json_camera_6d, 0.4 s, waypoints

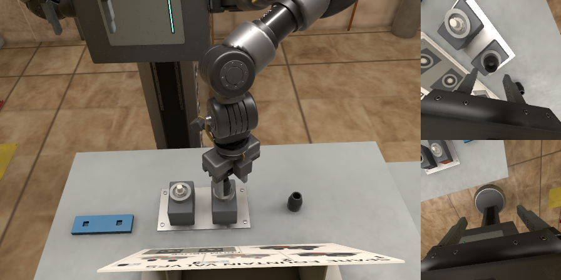R -276 -247 738, 4 68 73, -100 2 4, 110. L 46 96 731, 4 68 73, 81 -46 37, 56. Base. Camera 1581, -4 -68 -73
{"right": {"position": [-0.276, -0.247, 0.738], "rotation": [-0.017, 0.732, -0.681, -0.999, 0.016, 0.042], "gripper": 0.110}, "left": {"position": [0.046, 0.096, 0.731], "rotation": [-0.588, -0.577, 0.567, 0.808, -0.456, 0.374], "gripper": 0.056}, "base": [0.000, 0.000, 0.000]}

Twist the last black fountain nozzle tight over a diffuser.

{"right": {"position": [-0.275, -0.247, 0.737], "rotation": [-0.017, 0.733, -0.680, -0.999, 0.016, 0.041], "gripper": 0.110}, "left": {"position": [0.201, 0.112, 0.767], "rotation": [-0.588, -0.578, 0.566, 0.808, -0.457, 0.373], "gripper": 0.056}, "base": [0.000, 0.000, 0.000]}
